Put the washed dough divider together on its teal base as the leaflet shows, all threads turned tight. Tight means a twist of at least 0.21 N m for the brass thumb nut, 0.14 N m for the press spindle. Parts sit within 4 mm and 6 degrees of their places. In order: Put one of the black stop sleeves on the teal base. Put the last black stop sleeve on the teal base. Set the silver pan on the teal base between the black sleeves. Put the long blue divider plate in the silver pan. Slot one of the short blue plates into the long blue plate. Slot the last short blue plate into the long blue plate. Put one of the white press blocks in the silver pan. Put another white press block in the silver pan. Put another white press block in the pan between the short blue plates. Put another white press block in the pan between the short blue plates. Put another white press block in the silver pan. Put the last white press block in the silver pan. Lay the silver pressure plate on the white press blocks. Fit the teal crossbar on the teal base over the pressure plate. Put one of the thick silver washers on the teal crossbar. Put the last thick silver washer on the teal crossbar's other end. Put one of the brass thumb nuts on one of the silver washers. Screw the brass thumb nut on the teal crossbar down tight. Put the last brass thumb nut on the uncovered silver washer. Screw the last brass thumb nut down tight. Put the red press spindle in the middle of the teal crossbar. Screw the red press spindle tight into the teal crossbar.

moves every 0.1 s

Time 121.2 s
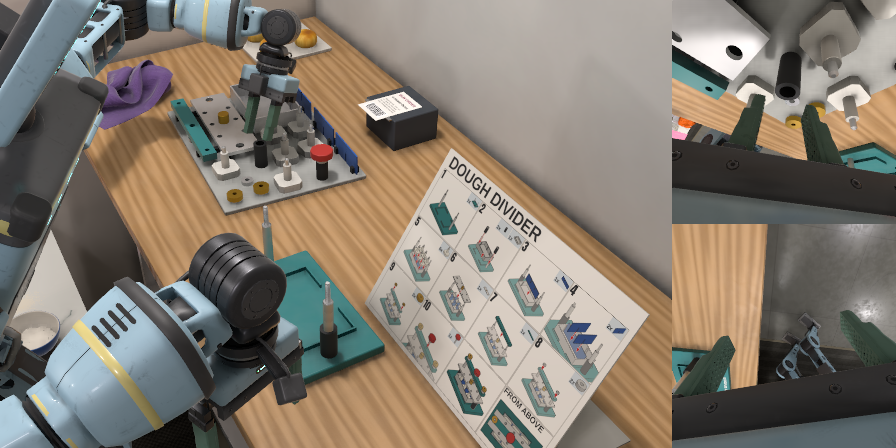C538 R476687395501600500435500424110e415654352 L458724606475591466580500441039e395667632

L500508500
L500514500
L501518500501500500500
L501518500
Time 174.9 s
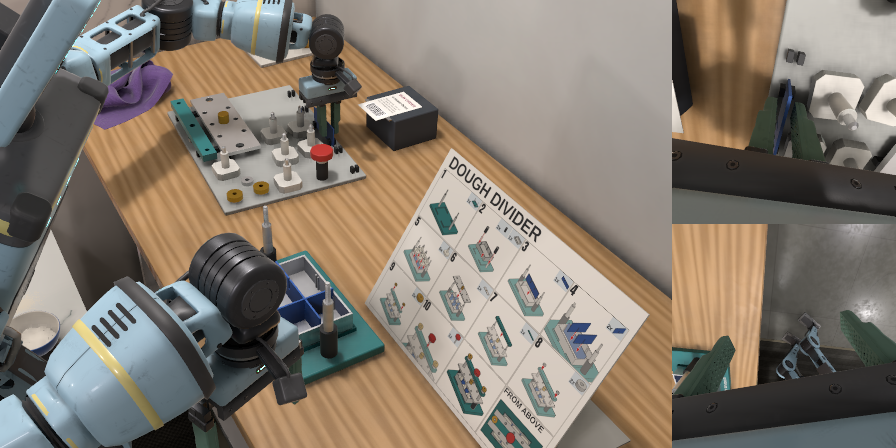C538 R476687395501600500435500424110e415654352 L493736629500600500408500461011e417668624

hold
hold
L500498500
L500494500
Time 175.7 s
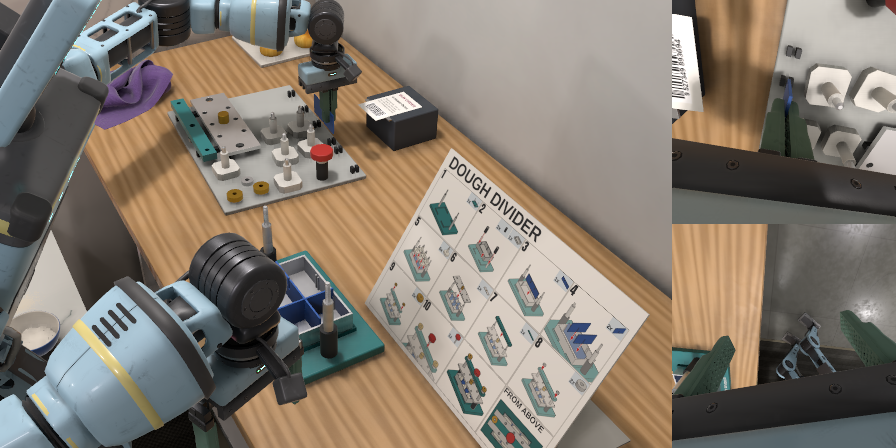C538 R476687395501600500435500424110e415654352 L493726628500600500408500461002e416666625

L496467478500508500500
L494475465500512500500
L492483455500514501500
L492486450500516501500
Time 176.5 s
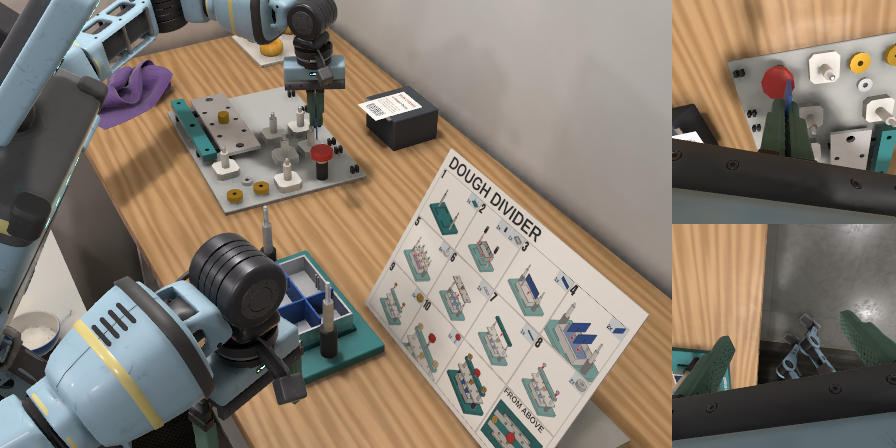C538 R476687395501600500435500424110e415654352 L487709592500600501400500502002e416659624

L492489448500517500500e514493491
L492489449500517500500e517490488
L492488449499516500500
L491488449499516501500
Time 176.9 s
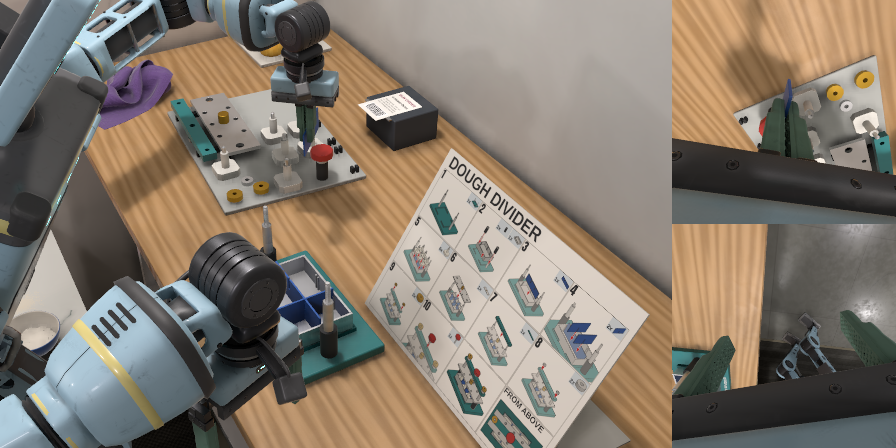C538 R476687395501600500435500424110e415654352 L483705570500600500404500526002e423655619

L491488449500517501500
L492488449500517500500
L492488448500517500500e523487476
L491489449499517500500e522486474
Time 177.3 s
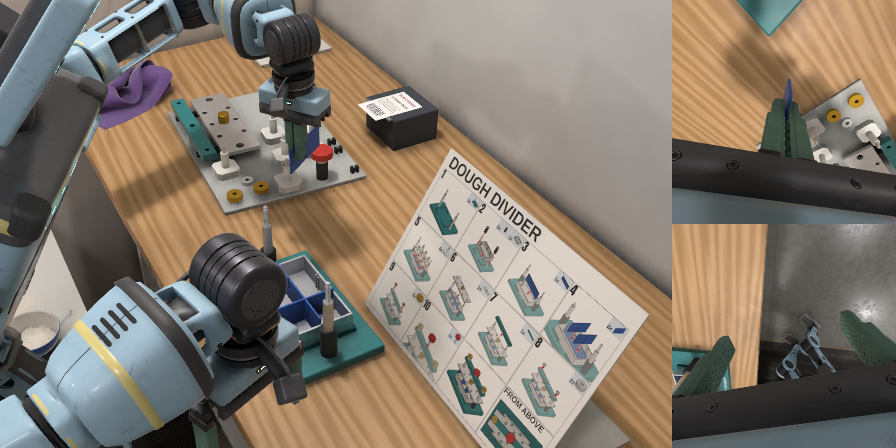C538 R476687395501600500435500424110e415654352 L480699548500600501413499550002e434651609

L491488449499517500500e522486471
L492488449500516500500e523488468
L492488449500516500500e522489466
L492488449499517500500e520489464
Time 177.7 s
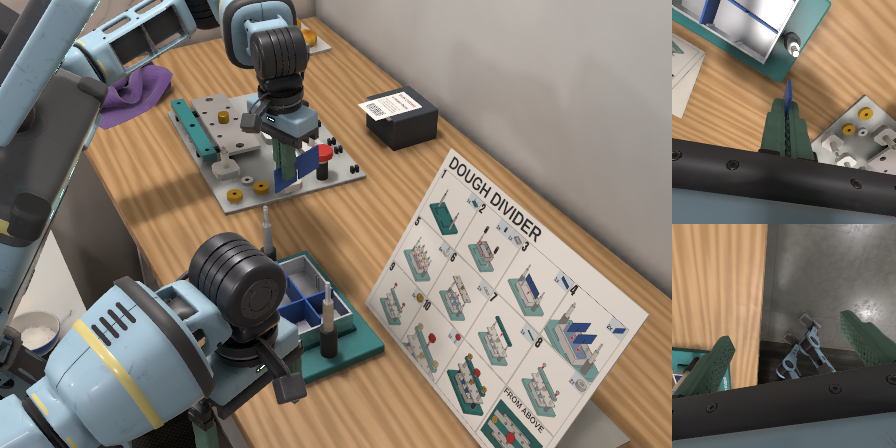C538 R476687395501600500435500424110e415654352 L476694526500600501429499570002e444645596

L491489450499517500500e518490463
L492490451500516500500e517491460
L493499457500514500500e515497464
L495512468500510500500e512504473
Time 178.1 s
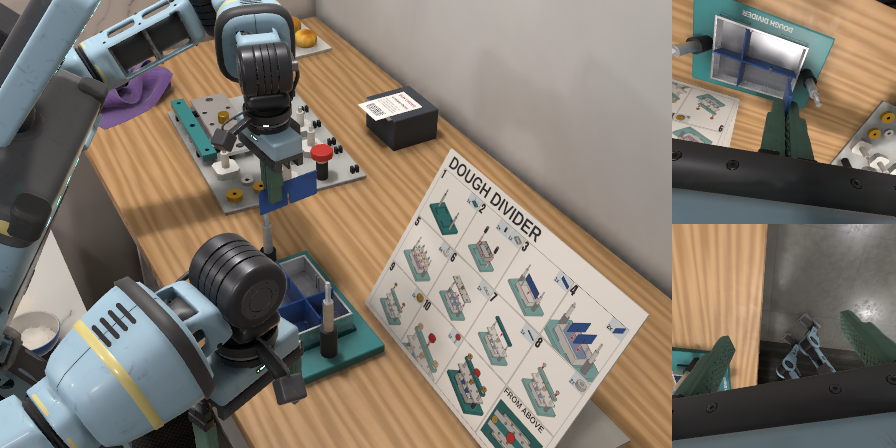C538 R476687395501600500435500424110e415654352 L473691505500600501447499585002e451642579

L497528480499506500500e510513485
L498542491499503500500e508519495
L500549498e507523500
L500549500e506523501
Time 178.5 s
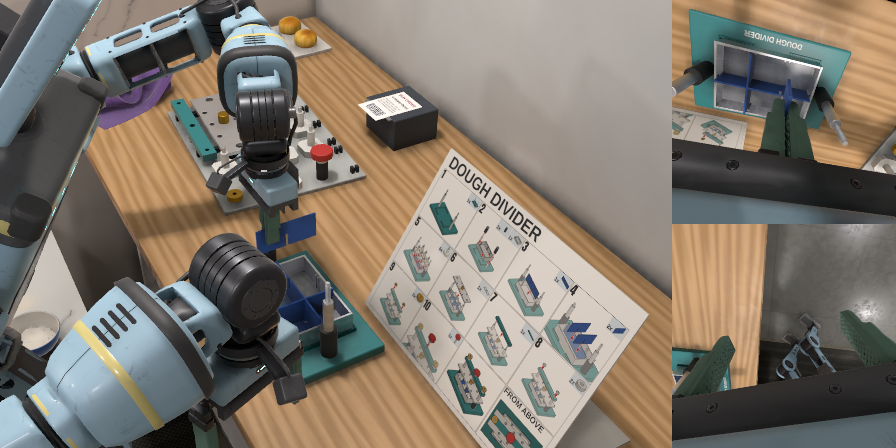C538 R476687395501600500435500424110e415654352 L472707500500600501452499588002e455649575

L500541500
L499530501
L500516500
hold
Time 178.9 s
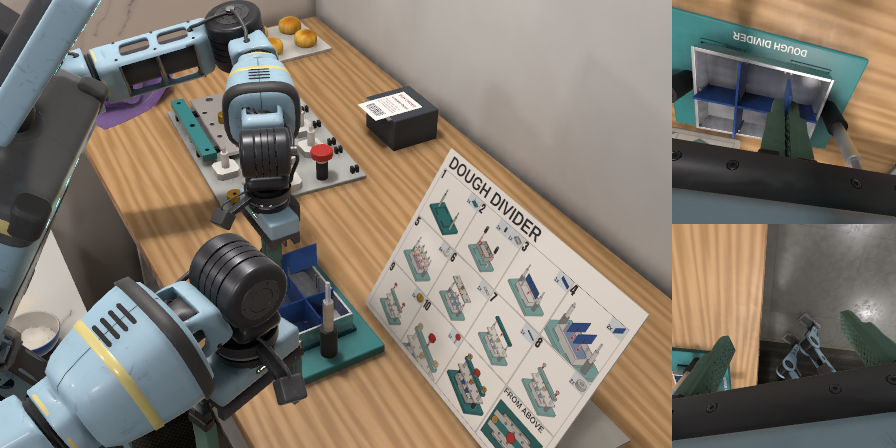C538 R476687395501600500435500424110e415654352 L472721500500600500452500588002e456656575

L500501500
hold
hold
L500502500
L500506500
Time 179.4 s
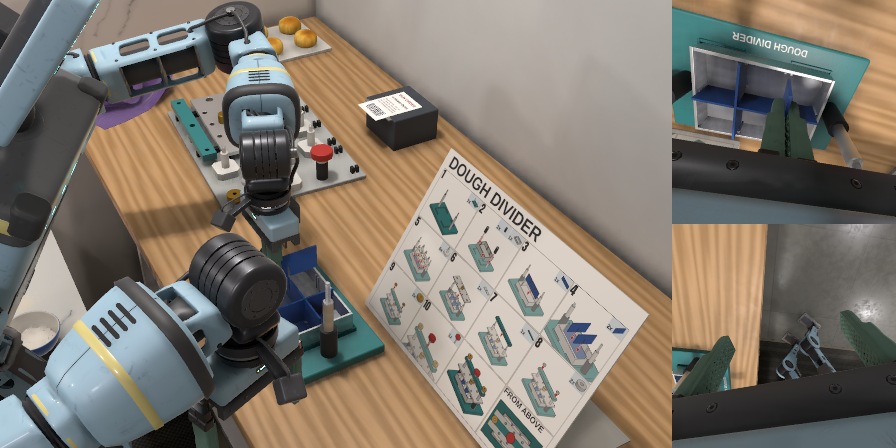C538 R476687395501600500435500424110e415654352 L472721500500600500452500588002e456656575

L500510500
L500511500
L500510500
L500509500
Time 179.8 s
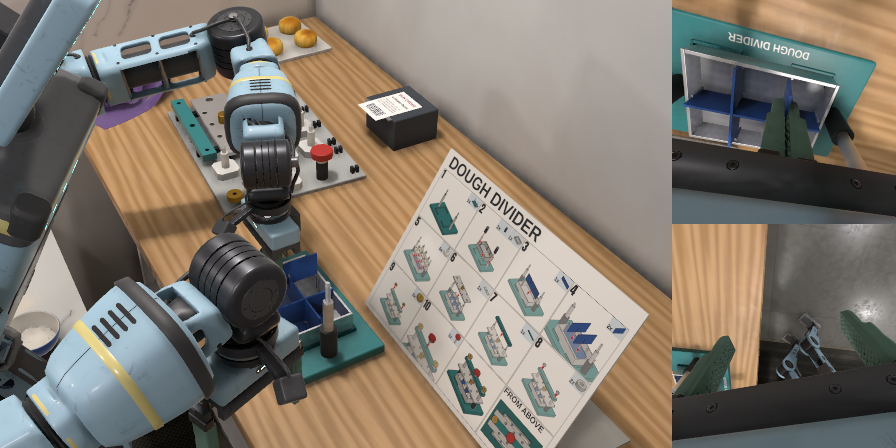C538 R476687395501600500435500424110e415654352 L472725500500600500452500588002e457659575

L500506500
L500504500
hold
hold
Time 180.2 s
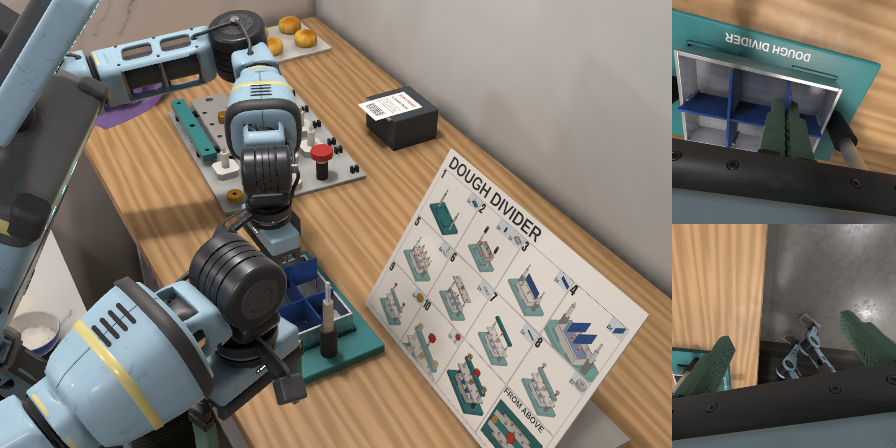C538 R476687395501600500435500424110e415654352 L472727500500600500452500588002e457660575

hold
L500500500
L500501500
L500503500
L500504500
L500503500
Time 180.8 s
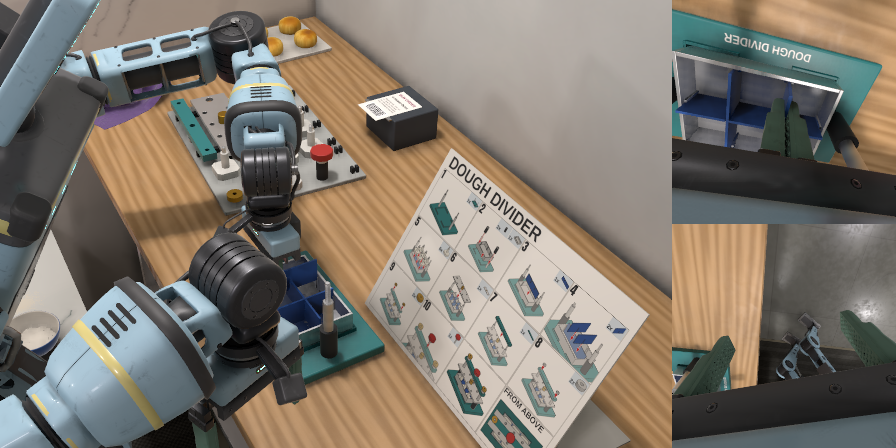C538 R476687395501600500435500424110e415654352 L472728500500600500452500588002e457660575

hold
L500501500
hold
hold
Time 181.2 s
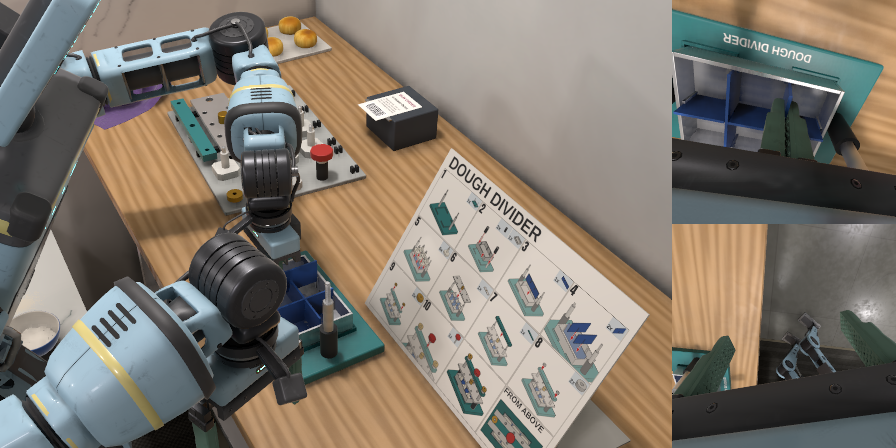C538 R476687395501600500435500424110e415654352 L472729500500600500452500588002e457661575

hold
L500502500
L500504500
L500508500
L500510500
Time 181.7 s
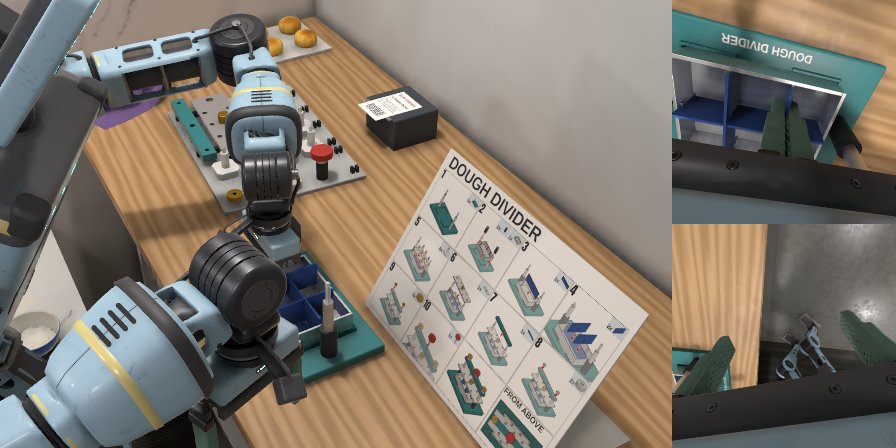C538 R476687395501600500435500424110e415654352 L472731500500600500452500588002e457662575

L500509500e501502497
L501506500e501500497
hold
L500501500
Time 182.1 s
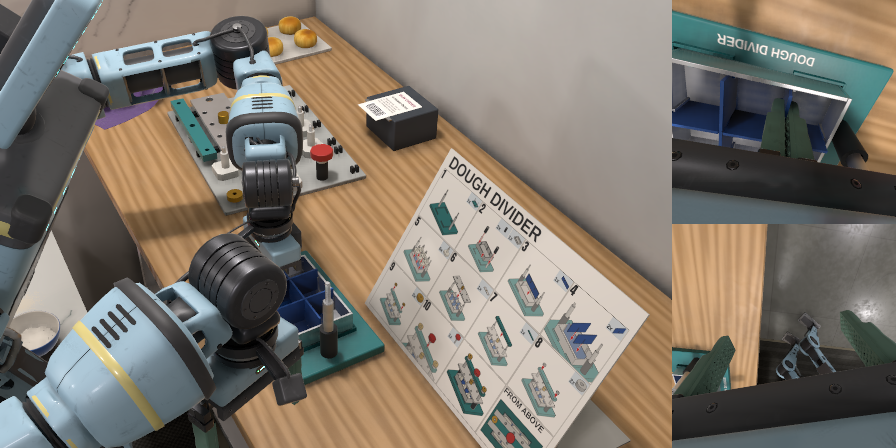C538 R476687395501600500435500424110e415654352 L472733500500600500452499588002e458662574

hold
hold
L500501500500501500526
hold
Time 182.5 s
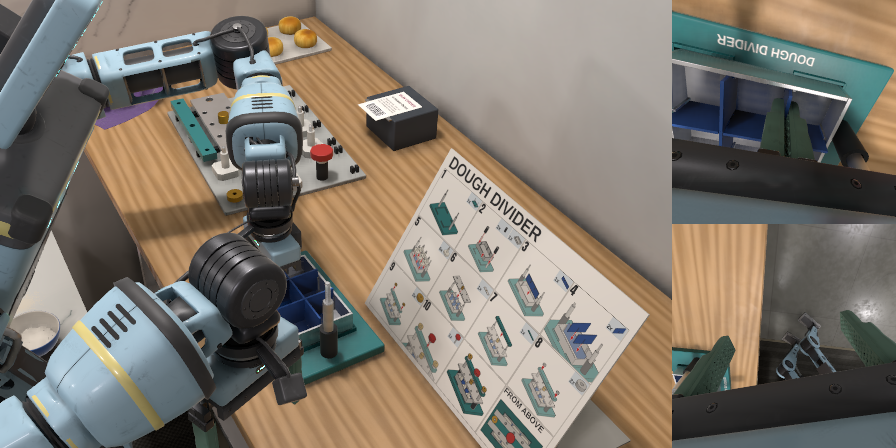C538 R476687395501600500435500424110e415654352 L472733500500600500453500588009e458662574

hold
hold
L500498500
L500491500500499500500
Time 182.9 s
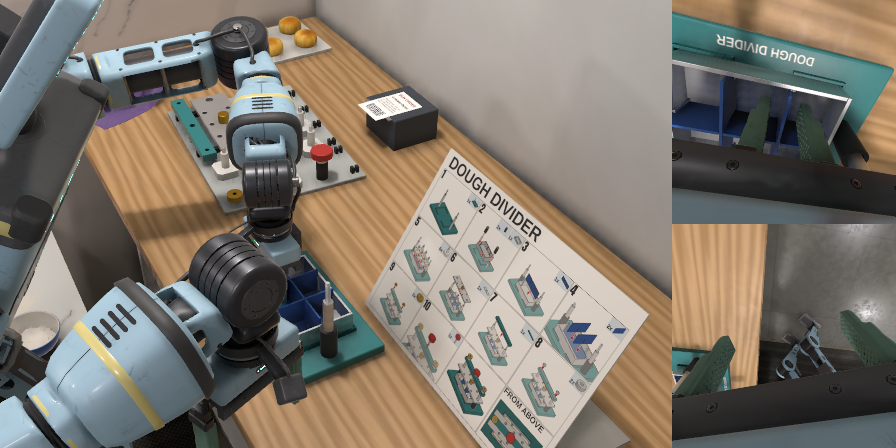C538 R476687395501600500435500424110e415654352 L472733500500600500453500588028e458662574

L500482500
L500469500
L500458500e496478503
L500450500e494472502
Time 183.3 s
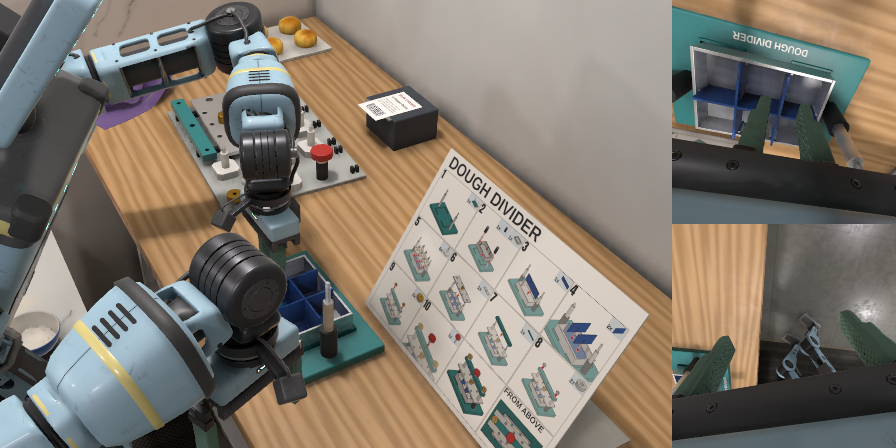C538 R476687395501600500435500424110e415654352 L472718500500600500452500588028e456656575

L500448500e493471502
L500451503500499500500
L500457507500497500500
L500474517500492501500
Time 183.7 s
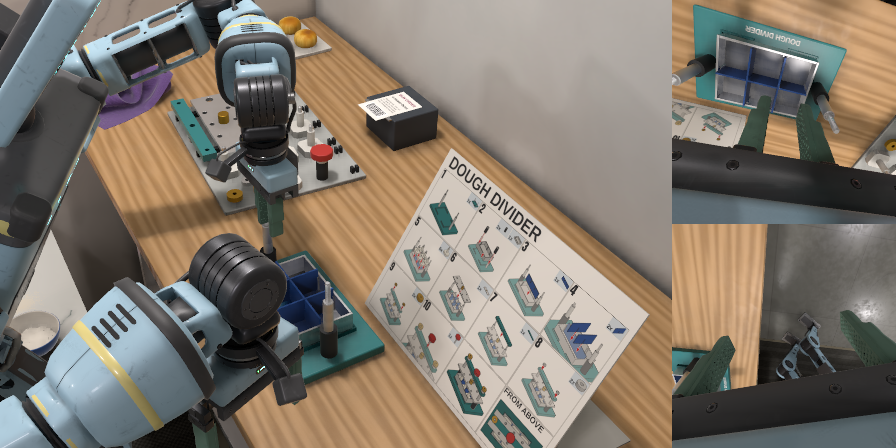C538 R476687395501600500435500424110e415654352 L472698502500600500449500586028e453646577

L501490527500487501500
L501503535500484500500e487500530
L500510539500482500500e484502534
L500512540500481500500
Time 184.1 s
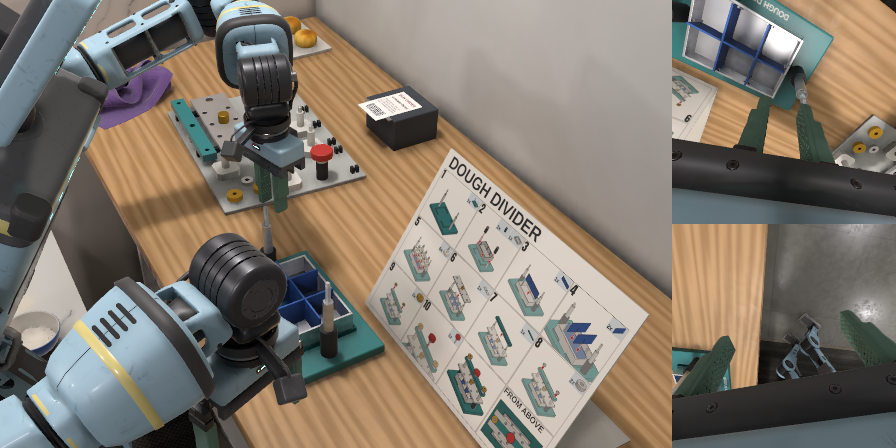C538 R476687395501600500435500424110e415654352 L472700517500600500429500571028e448645589

L501513541501481500500
L501512541501481500500
L500513540500481500500
L501512540500481500500e478508529
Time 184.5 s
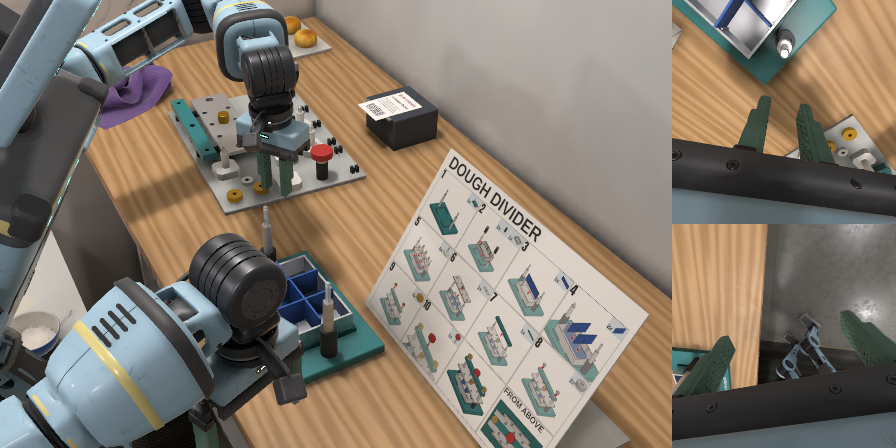C538 R476687395501600500435500424110e415654352 L472705535500600500412500548028e439650603

L501512540500481500500e477508527
L501512540501481500500e477509525
L500513541501481501500e476510524
L500512541500482500500e476510521
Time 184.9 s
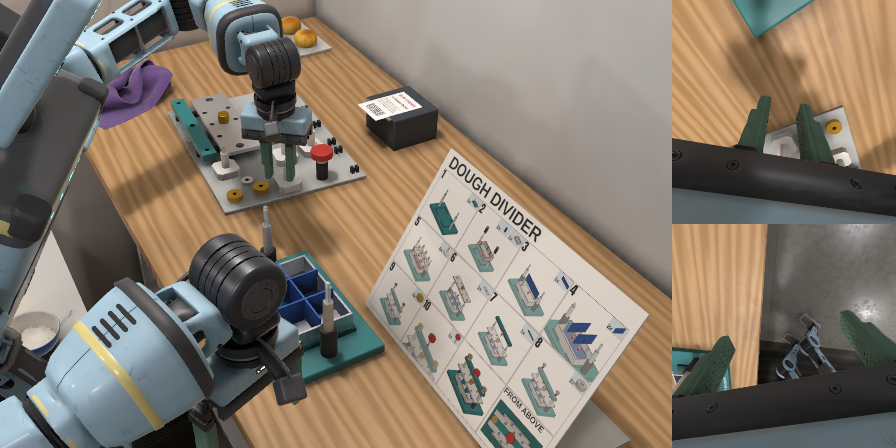C538 R476687395501600500435500424110e415654352 L472711552500600500402500521028e429654614

L500512541500481500500e475512521
L500513541500481500500e476512518
L501513540501481500500e477511516
L501512540501481500500e477510514
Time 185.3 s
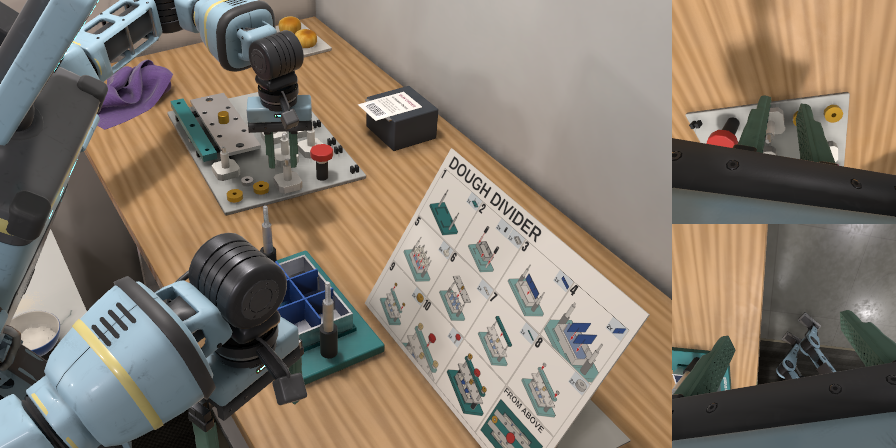C538 R476687395501600500435500424110e415653352 L473716570500600501400500493028e418659623

L501512540500481500500e477509513
L501511539500482500500
L500510535500484500500
L500509527501488500500
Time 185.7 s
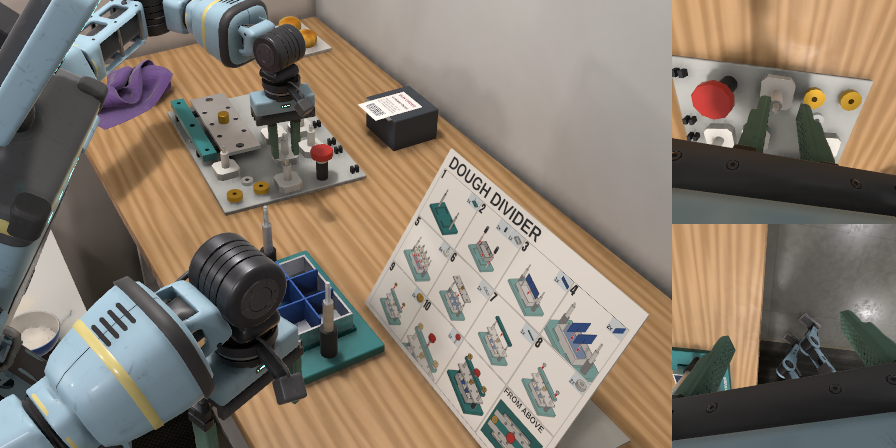C538 R476687395501600500435500424110e415654352 L473721585500600500405500468028e409663628

L500505518501492500500
L500502508500496500500
hold
hold
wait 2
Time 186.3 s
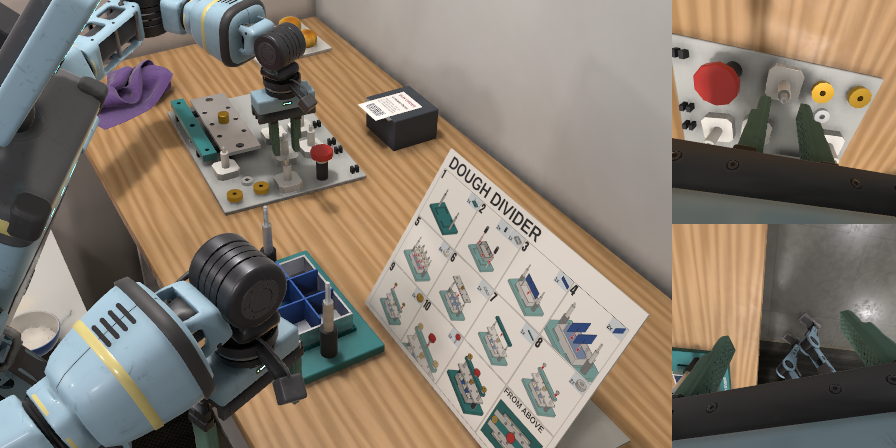C538 R476687395501600500435500424110e415654352 L473722589500600500407500463028e406664629

L500504500
L500510500
L500517500
L500522499
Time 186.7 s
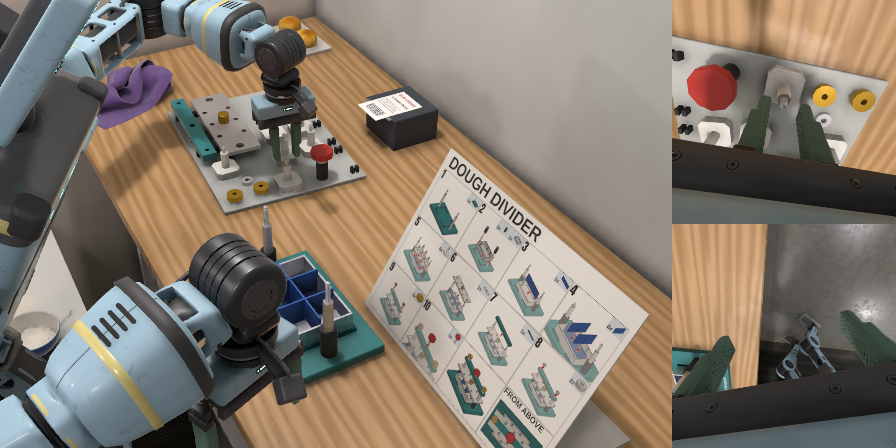C538 R476687395501600500435500424110e415654352 L473726588500600500407500463028e407665628

L500523500
L500520500
L500513500
L500507500
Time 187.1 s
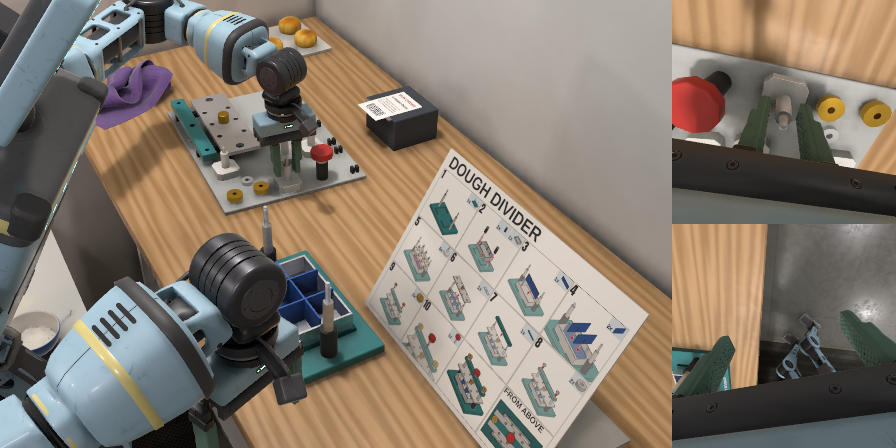C538 R476687395501600500435500424110e415654352 L473734588500600500407500463028e408667628

hold
hold
hold
L500500500500500500472
hold
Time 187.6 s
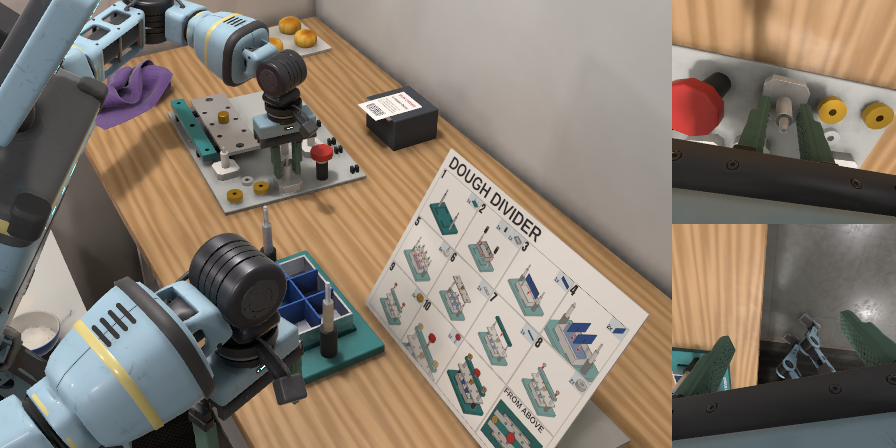C538 R476687395501600500435500424110e415654352 L473735588500600500407500463025e408667628

hold
hold
L500497500
L500491500
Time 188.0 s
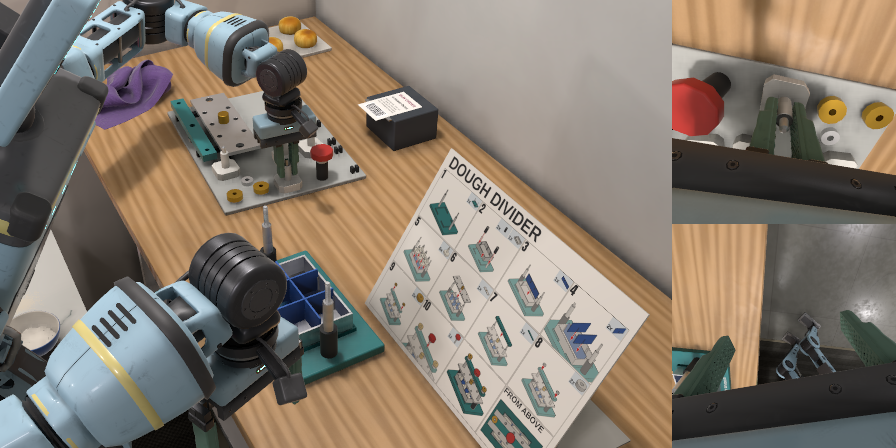C538 R476687395501600500435500424110e415654352 L473734588500600500407500463015e408667628

L500479500e499493501
L500466500e498490500
L500456498e498488499
L500453495
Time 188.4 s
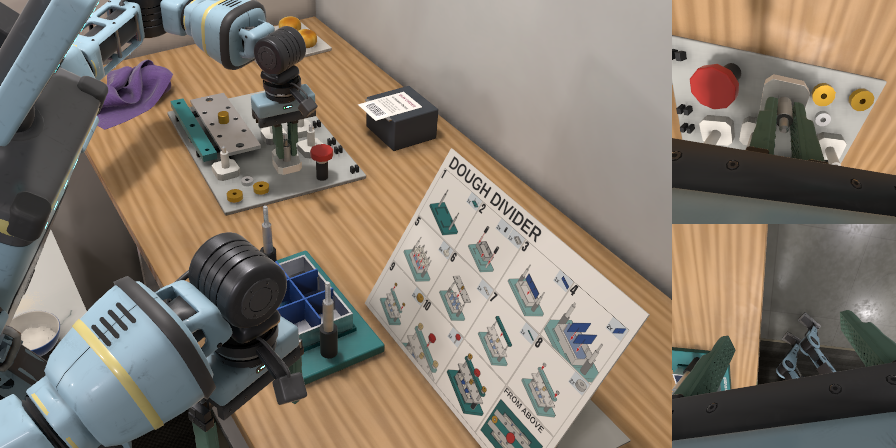C538 R476687395501600500435500424110e415654352 L473721588500600500407500463015e407663628

L501458486
L503467474500499501500
L504478461
L504485452500499500500e529485483
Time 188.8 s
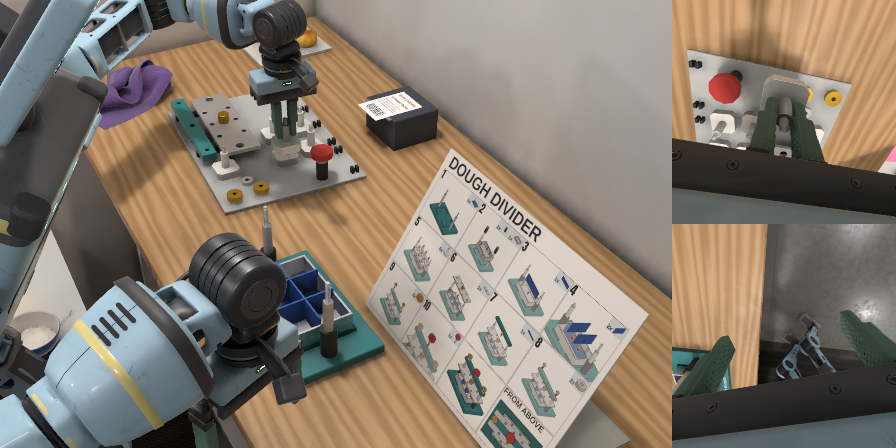C538 R476687395501600500435500424110e415654352 L474706578500600501408500462015e413658625

L504488448500498500500e531481479
L504489447
L504489447500499500500
L504490447499499500500
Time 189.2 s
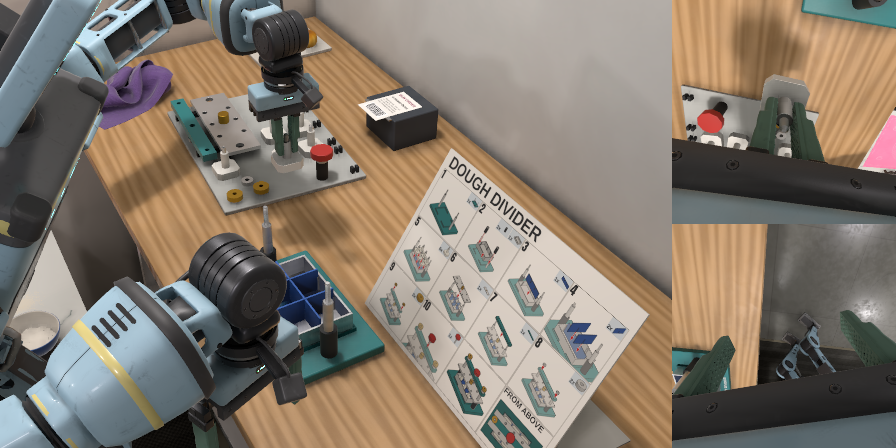C538 R476687395501600500435500424110e415654352 L475701555500600502408500460015e427651615

L504490447499498500500e529484469
L504489447e529483464
L504489447500498500500e528486462
L504489447e526488460
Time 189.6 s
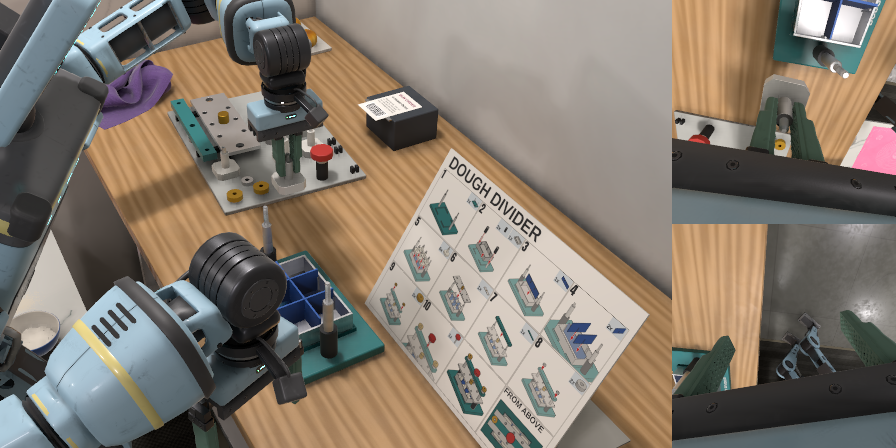C538 R476687395501600500435500424110e415654352 L477697533500600501410500457015e440644600

L504490447499499500500e523488458
L505489446499498499500e520487456
L504489447e518489454
L504489448500499500500e515491453
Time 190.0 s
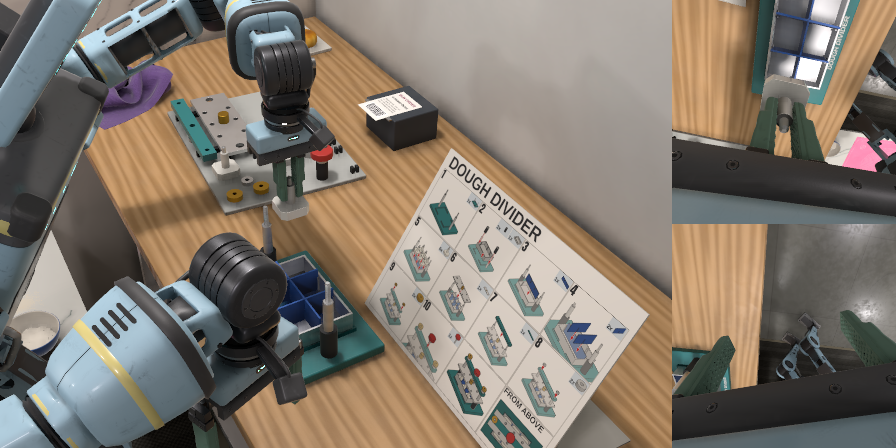C538 R476687395501600500435500424110e415654352 L479692509500600501411500455015e449639581

L504490448500499500500e512492452
L504490448500498500500e509493451
L504498455
L503512465
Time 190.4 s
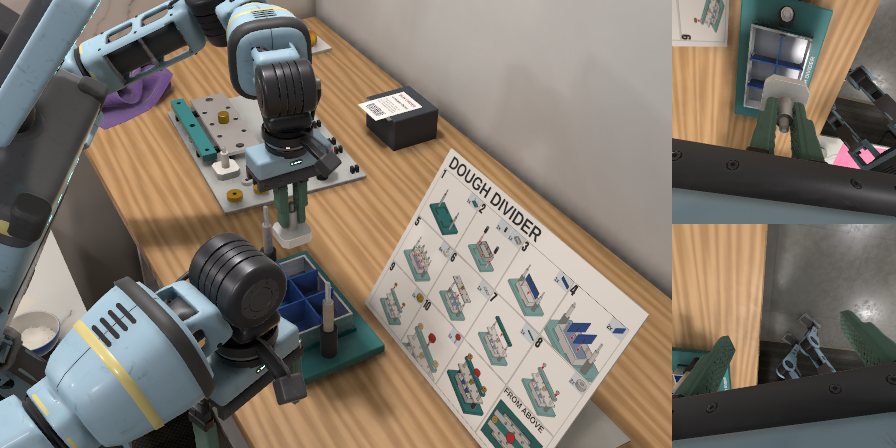C538 R476687395501600500435500424110e415654352 L481689488499600502412500453015e454637560

L502528479499499499500
L501542491
L500549498e508522499
L500550500e507522500
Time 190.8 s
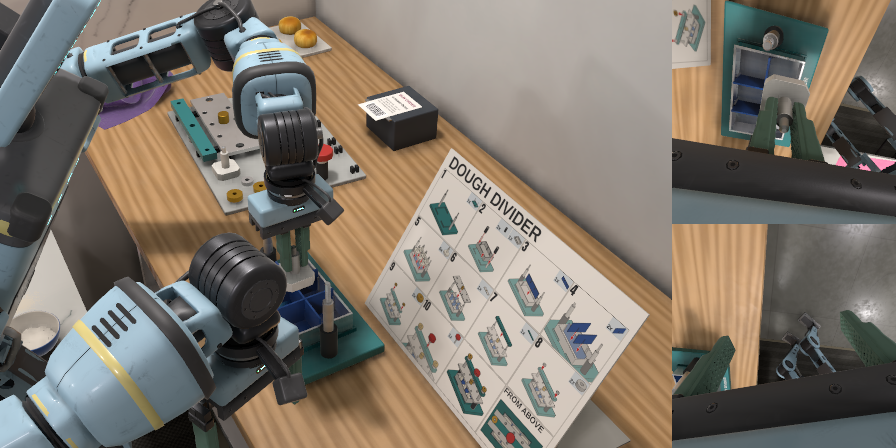C538 R476687395501600500435500424110e415654352 L481705482500600501412500453015e457645555

L500542500e505517499
L500530500
L500516500
L500506500
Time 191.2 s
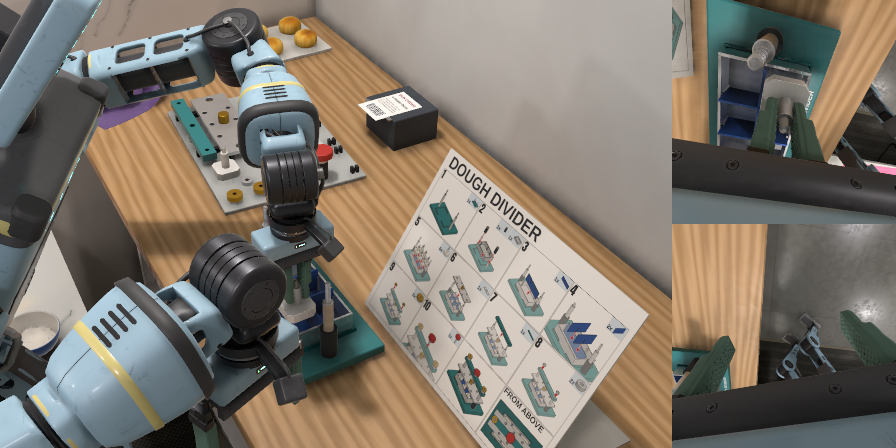C538 R476687395501600500435500424110e415654352 L482719482500600501412500453015e459651555

hold
hold
L500501500
L500502501500500501500
L500504501
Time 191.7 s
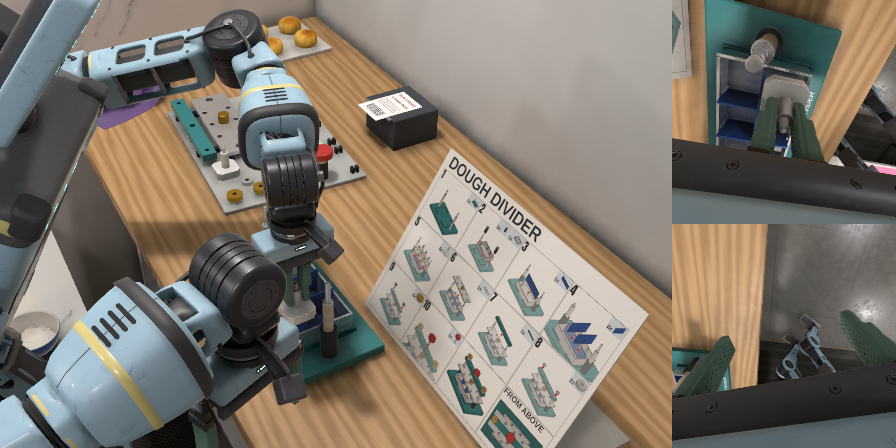C538 R476687395501600500435500424110e415654352 L481720482500600501412500453015e459651555

L500506500
L500505500
L500503500
hold
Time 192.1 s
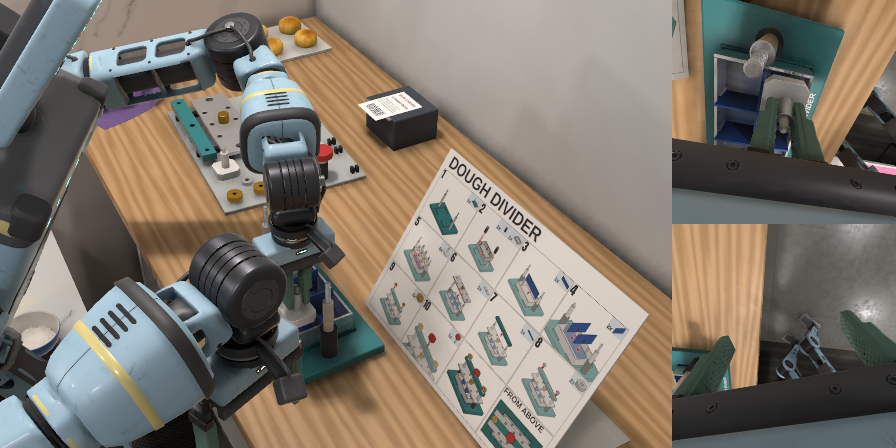C538 R476687395501600500435500424110e415654352 L482722482499600501412500453015e459653555

L500501500
hold
hold
L500504500
L500508500
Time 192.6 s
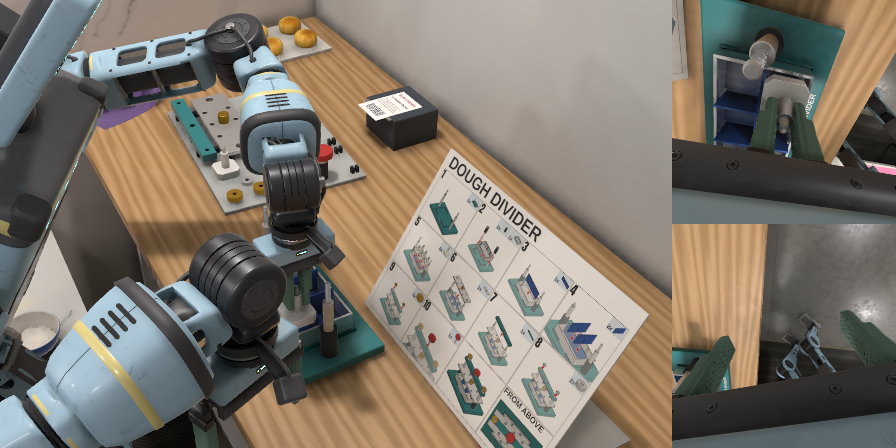C538 R476687395501600500435500424110e415654352 L482723482499600501412500453015e460653555

L500514500
L500517500
L500517500
L500514500
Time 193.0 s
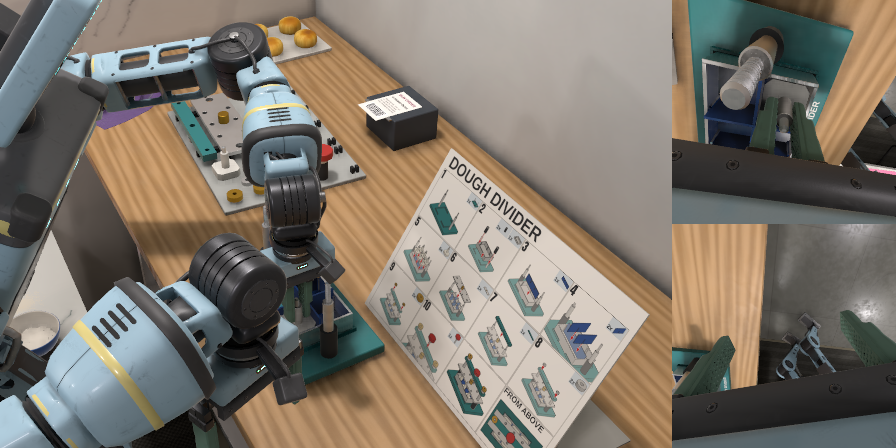C538 R476687395501600500435500424110e415654352 L481729482499600501412500453015e460657554

L500509500
L500505500
L500502500
hold
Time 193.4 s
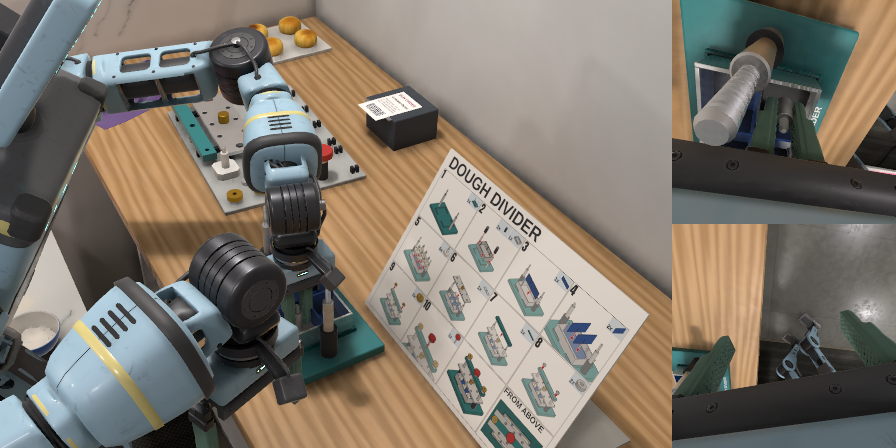C538 R476687395501600500435500424110e415654352 L482732482499600500412500453015e461658554

hold
L500501500500500500510
L500501500500500500507
hold
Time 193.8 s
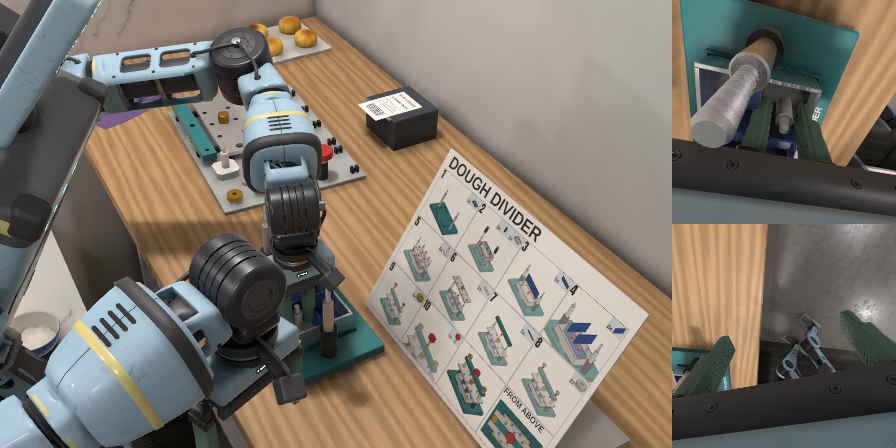C538 R476687395501600500435500424110e415654352 L482732482499600501412500453023e461659554

hold
L500495500
L500487500e498489501
L500475501
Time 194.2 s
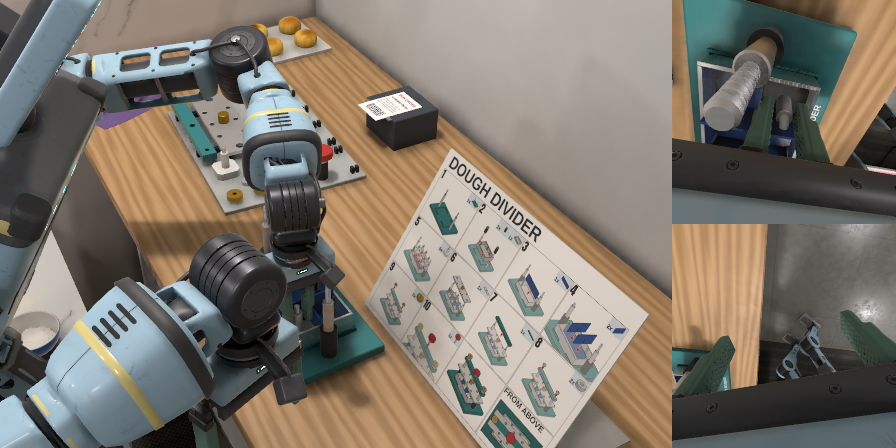C538 R476687395501600500435500424110e415653352 L482730482499600501412500453022e460657554

L500462500
L500453500
L500447500e493473501
L500446501e492472500
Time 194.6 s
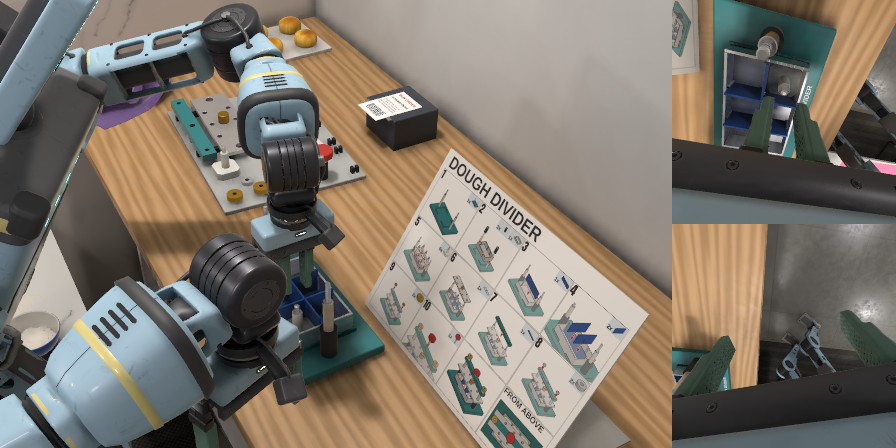C538 R476687395501600500435500424110e415654352 L482711482500600500412500453022e458647556

L499448502e492476501
L497458509e492480509
L493475521e493487520
L489490533e493493532
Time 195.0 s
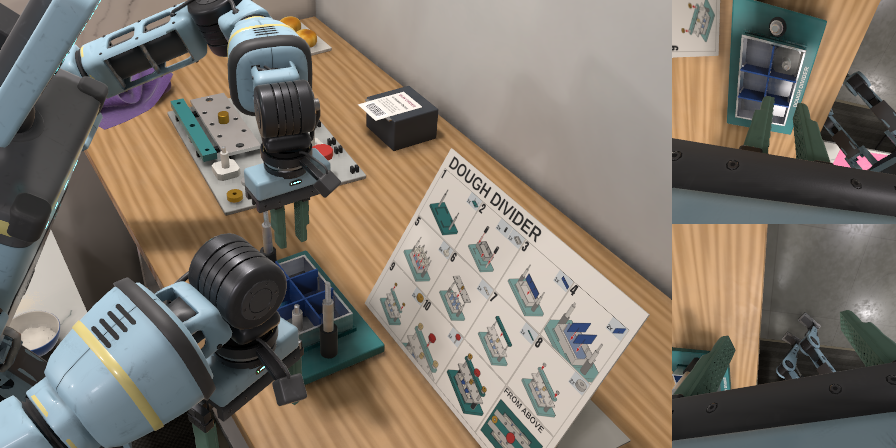C538 R476687394501600500435500424110e415654352 L480693487500600501412500453022e455638560

L486504543500501500500e492500543
L484511548e489505550
L483514550e486507550
L483514550e483508548
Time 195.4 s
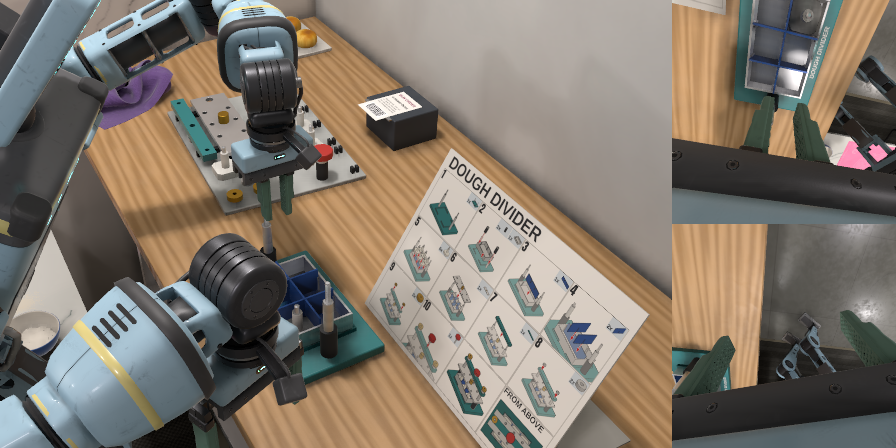C538 R476687395501600500435500424110e415654352 L473696507500600500411500454022e450640580

L483514550501501501500e480510548
L483514551e477513547
L483514550e474513544
L483513549e469513545
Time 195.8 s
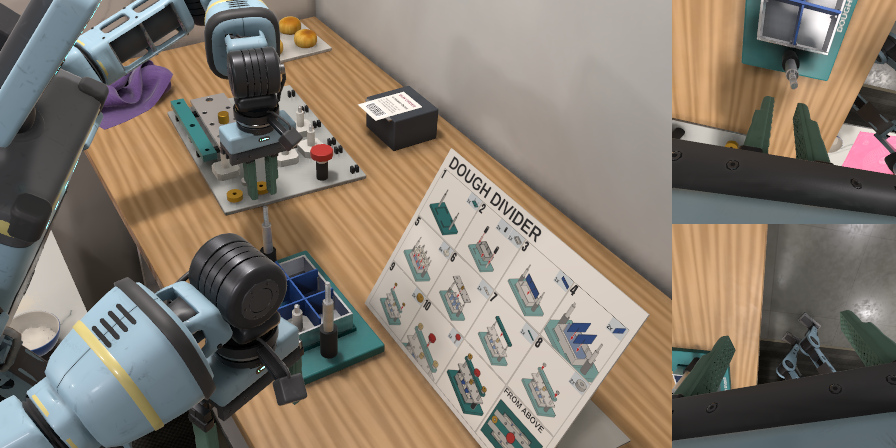C538 R476687395501600500435500424110e415654352 L466702528499600501411500454022e439645601

L483513549500501500500e466515542
L483514550e462517540
L483514551
L483513550
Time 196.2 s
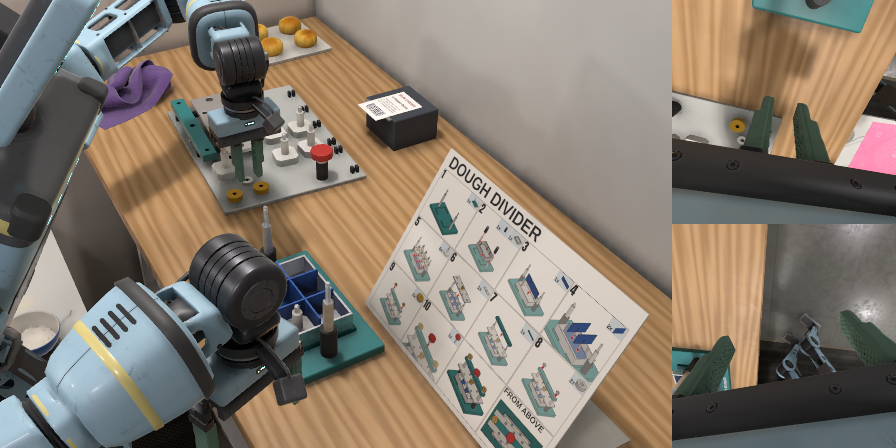C538 R476687395501600500435500424110e415654352 L458708550500600500411500455022e423652619

L483513550
L483514550501501500500
L483514549
L483514550
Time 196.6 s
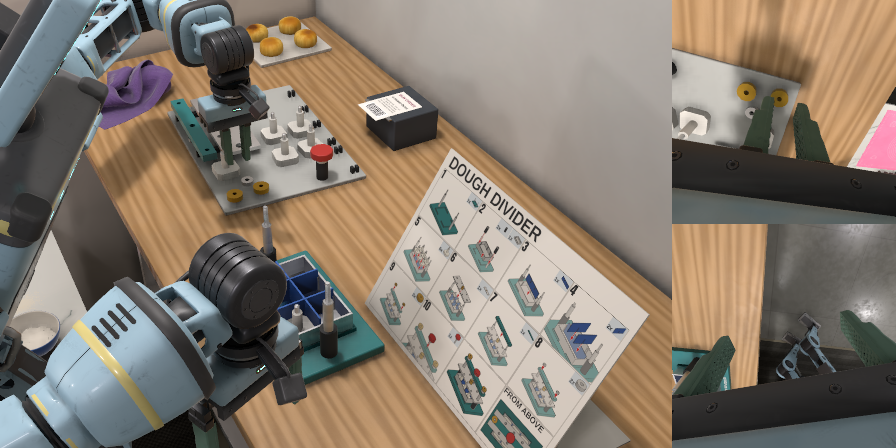C538 R476687395501600500435500424110e415654352 L451714571500600500410500456022e401663630

L483513550
L483513549
L484512547501501500500
L486511540e463518499
